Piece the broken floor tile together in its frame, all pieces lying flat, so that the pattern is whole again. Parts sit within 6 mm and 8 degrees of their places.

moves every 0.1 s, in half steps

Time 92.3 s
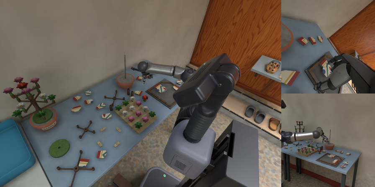C544 R522683472500600500560500580045t513500604i512579605m506537562r492533555e581639428

hold
hold
hold
hold
B500496506
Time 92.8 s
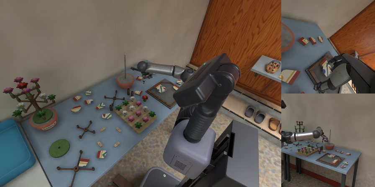C544 R522682471500600500559500581045t513500604i512579605m506537562r492533555e580638428

B501490516
B502482528
B503476540
B504469550
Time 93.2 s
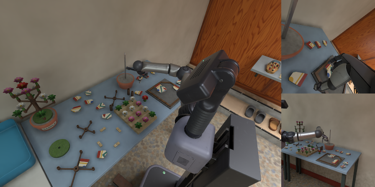C544 R511682474500600500552500586045t513500604i512579605m506537562r492533555e575638434

B505464559
B506459567
B507456574
B507453578
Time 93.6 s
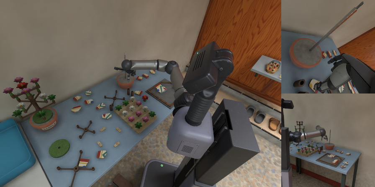C544 R487682476500600500534500594045t513500604i512579605m506537562r492533555e558638449

B508451580
B508450581
B508451581
B507453578
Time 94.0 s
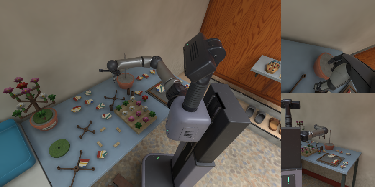C544 R458683473500600500511500599045t513500604i512579605m506537562r492533555e534638463

B507456573
B506459567
B505464560
B504470550
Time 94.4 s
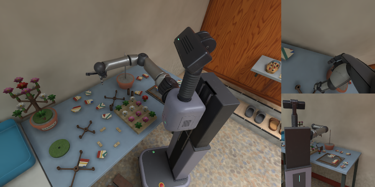C544 R436683465500600500492500600045t513500604i512579605m506537562r492533555e511638470

B503476539
B502483528
B501490517
hold
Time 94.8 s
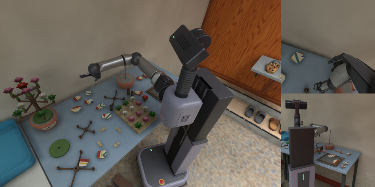C544 R428683461500600500485500599045t513500604i512579605m506537562r492533555e500638472

hold
hold
hold
hold
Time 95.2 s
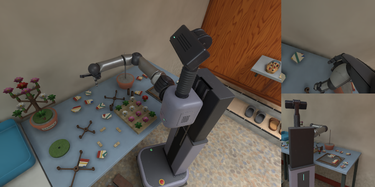C544 R428682461500600500485500599045t513500604i512579605m506537562r492533555e500638472

R492510502500492500500
R482522505500480500500
R472548508500464500500
R467572512500452500500
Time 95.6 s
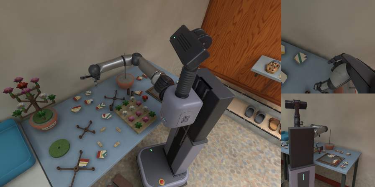C544 R426687462500600500474500597045t513500604i512579605m506537562r492533555e501639472

R461594512500444500500
R455604515500444500500
R433592522500458500500
R413570529
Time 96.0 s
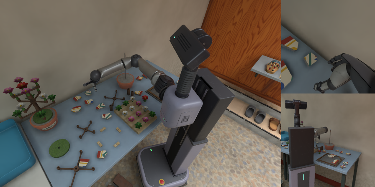C544 R417702465501600500449501586045t513500604i512579605m506537562r492533555e500642472

R407544529
R419526524500496502500
R447512515
hold
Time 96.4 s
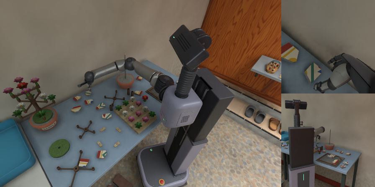C544 R405707469501600499447501584045t513500604i512579605m506537562r492533555e491643464

hold
hold
hold
hold
R498514494
